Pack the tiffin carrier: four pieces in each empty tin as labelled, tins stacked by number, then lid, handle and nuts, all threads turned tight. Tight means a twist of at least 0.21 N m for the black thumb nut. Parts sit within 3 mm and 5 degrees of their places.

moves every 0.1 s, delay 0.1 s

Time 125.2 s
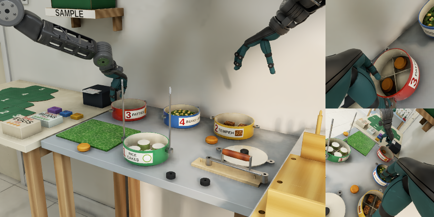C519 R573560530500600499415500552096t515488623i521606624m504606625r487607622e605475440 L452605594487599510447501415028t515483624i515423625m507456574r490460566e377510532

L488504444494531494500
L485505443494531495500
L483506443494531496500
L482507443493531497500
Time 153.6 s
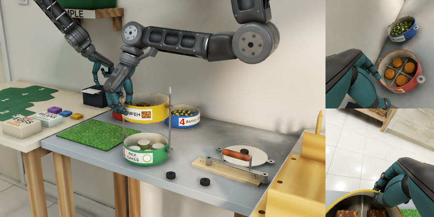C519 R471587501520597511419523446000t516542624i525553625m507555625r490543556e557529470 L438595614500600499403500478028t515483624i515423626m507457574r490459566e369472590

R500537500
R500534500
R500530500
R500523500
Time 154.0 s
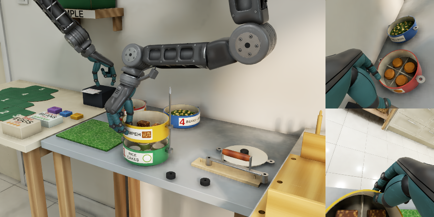C519 R471603501520597511419523446000t516542624i525553625m507555625r490543556e555530470 L438595614500600499403500478028t515483624i515423626m507457574r490459566e369472590

R500516500
R500508500
hold
hold
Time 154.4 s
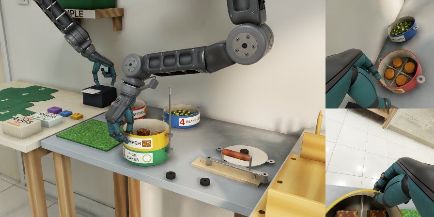C519 R471609501520597511419523446000t516542624i525553625m507555625r490543556e554530471 L438595614500600499403500478028t515483624i515423626m507457574r490459566e369472590

R501501500500500500500t505529486i495485493m498485492
Rt502510496i498495498m499495497
Rt500499500i501501500m501501500
R500501501t501497500i502503500m501503500
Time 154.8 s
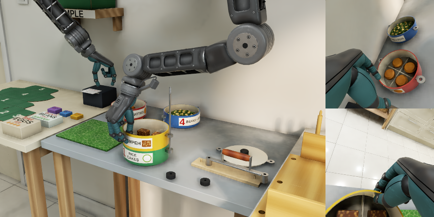C519 R471609501519597511419522446000t515541624i523554625m506555625r490543556e554530471 L438595614500600499403500478028t515483624i515423626m507457574r490459566e369472590

Rt501496500i501505500m501505500
Rt500490500i500509500m500509500r500499504
Rt500492500i500507500m500507500r500499505
Ri500503500m499502500r500499505
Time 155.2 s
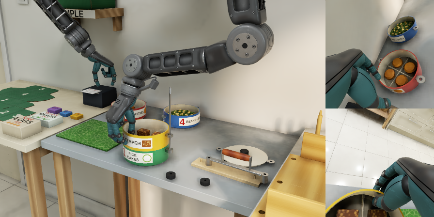C519 R471609501520597511419523446013t515534624i524561625m507563625r490542559e554530471 L438595614500600499403500478028t515483624i515423626m507457574r490459566e369472590

Rt500499500r500499505
Rr500499505
hold
R500498500
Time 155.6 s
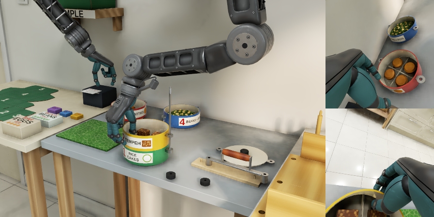C519 R471609501520597512419523446017t515531624i524563625m506563625r490540565e554530471 L438595614500600499403500478028t515483624i515423626m507457574r490459566e369472590

R500495500
R500486500
R502477502
R513474512499500501500
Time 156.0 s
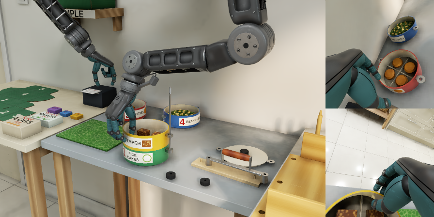C519 R471605501520597512419523446016t515531624i524563625m506563625r490540566e554530471 L438595614500600499403500478028t515483624i515423626m507457574r490459566e369472590

R526476523498500502500
R533480536498500503500m500499500
R531484545498500504500
R520486550497500505500
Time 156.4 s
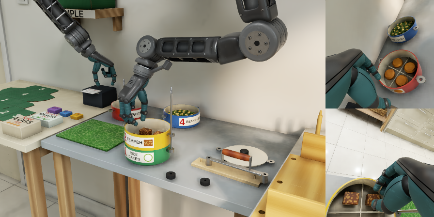C519 R481596512516598509418519446016t515531624i524563625m506563625r490540566e562528474 L438595614500600499403500478028t515483624i515423626m507457574r490459566e369472590

R508488552497500505500
R492494550497500504500e482504533
R480501543497500504500
R479509528
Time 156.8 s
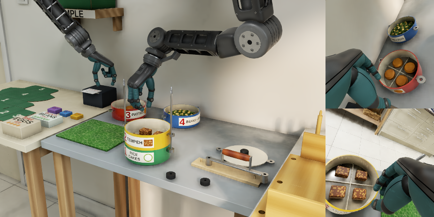C519 R482592533510599505417511445016t515531624i524563625m506562625r490540566e562528486 L438595614500600499403500478028t515483624i515423626m507457574r490459566e369472590

R486514515
R494512504
hold
hold
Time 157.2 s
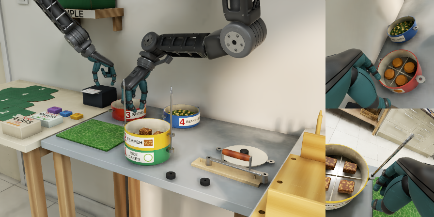C519 R477596538508600504417509445016t515531624i524563625m506562625r490540566e554529493 L438595614500600499403500478028t515483624i515423626m507457574r490459566e369472590

R501500500
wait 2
Rt500499500i500502500m500499500
Rt500490502i499512503m499494496
Rt500475502i497527502m499482477
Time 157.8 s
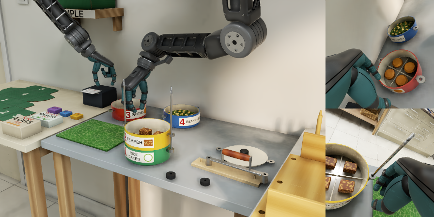C519 R477597538508600504417509445017t515531625i524564626m506562625r490540566e554529493 L438595614500600499403500478028t515483624i515423626m507457574r490459566e369472590

Rt500464499i494535499m500481459
Rt500467497i495529496m501492461
Ri494516496m501499478
Rm500500492
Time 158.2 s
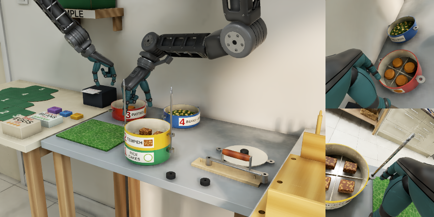C519 R477596538508600504417509445065t515493624i518603625m506543581r490540566e554529493 L438595614500600499403500478028t515483624i515423626m507457574r490459566e369472590

Rm500500495
hold
hold
R508494500t500515502i500491502
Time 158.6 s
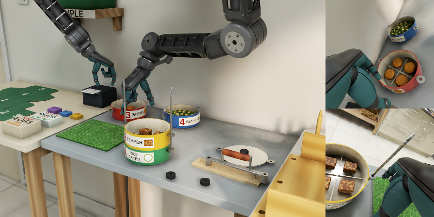C519 R477596538508600504417509445072t515488623i515606624m506544574r490540566e554529493 L438595614500600499403500478028t515483624i515423626m507457574r490459566e369472590

R518488499500499501500t500518502i500489502
R531486494502495502500t500515501i500487501
R536488487505491503500t500511500i500489500
R528494477508484505500t500512500i500490500
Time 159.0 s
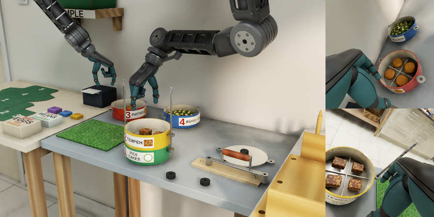C519 R488591536505600508420509440045t515507625i515590626m506544574r490540566e564527488 L438595614500600499403500478028t515483624i515423626m507457574r490459566e369472590

R515500470510479508500t500513500i500490500
R498506466510478509500t500511500i500489500
R488510467508480509500t500509500i500489500
R485512476506484507500t500499500i500495500
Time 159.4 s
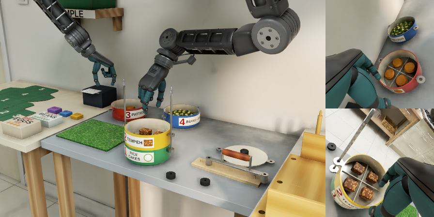C519 R489592525491598520437510423026t515520625i515578626m506544574r490540566e572524482 L438595614500600499403500478028t515483624i515423626m507457574r490459566e369472590

R489511485504490505500t501509498i501489498m500500499r500500499
R495507494502495502500t500503500i500495500m501500500r500499500
R498503497t501513497i501487497m500500499r500500499
Rt499499500i499501500m500500501r500500501
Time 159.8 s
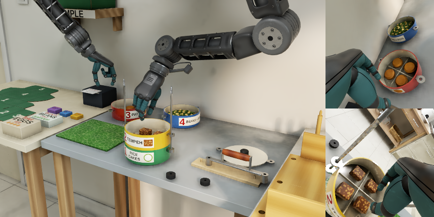C519 R485596519482596523448511416015t516526624i516568625m507544574r490540566e572524479 L438595614500600499403500478028t515483624i515423626m507457574r490459566e369472590

hold
R500502501
R501510501
R501519501
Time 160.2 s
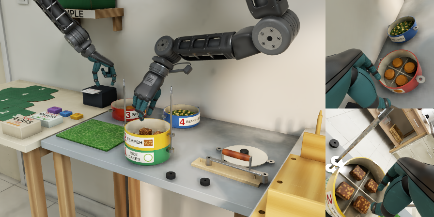C519 R485597520483596523447511416016t515525624i515569625m506544575r490540566e572525480 L438595614500600499403500478028t515483624i515423626m507457574r490459566e369472590

R500526500
R500528500
R500525500
R500519500
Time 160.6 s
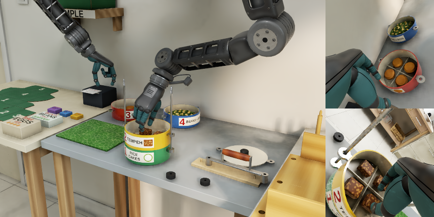C519 R485608520483596523447511416017t515525624i515569625m506544575r490540566e568526481 L438595614500600499403500478028t515483624i515423626m507457574r490459566e369472590

R500510500
hold
Rt503499501
R500505499t504498502
Rt503502501i500497500
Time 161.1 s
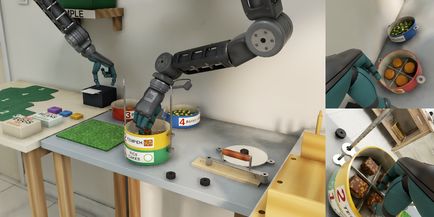C519 R485610520483595524447512416016t513525623i515569625m506544575r490540566e568526481 L438595614500600499403500478028t515483624i515423626m507457574r490459566e369473590

hold
Rt502503500i500497500
Ri500501500
Rt502503501
Ri500501500
Rt503501500i500497500m500500499r500500499
Rt503502499i500495499m500500497r500500497
Rt503503499i500495499
Rm500500497r500500497
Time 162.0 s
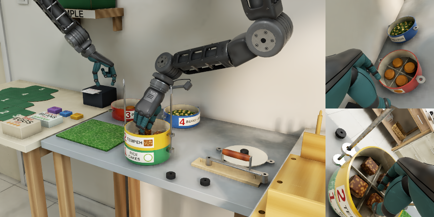C519 R485610520483595524447512416015t512526623i515568625m506544573r490540564e568526481 L438595614500600499403500478028t515483624i515423626m507457574r490459566e369473590

Rt503504500m500500497r500501497
Rm500500497
hold
hold
hold
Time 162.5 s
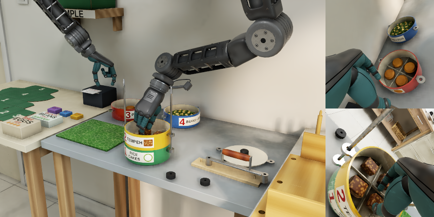C519 R485610520483595524447512416015t512526623i515568625m507544568r490541561e568526481 L438595614500600499403500478028t515483624i515423626m507457574r490459566e369472590

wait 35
R500504499
R500500499
R500497499
R500497500
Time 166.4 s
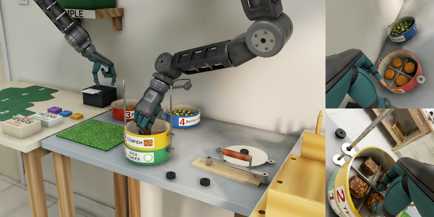C519 R485610520483595524447512416015t512526624i515568625m507544568r490541561e568526481 L438595614500600499403500478028t515483624i515423626m507457574r490459566e369472590

hold
R500499500i500499500
hold
Ri500499500
Ri500498500
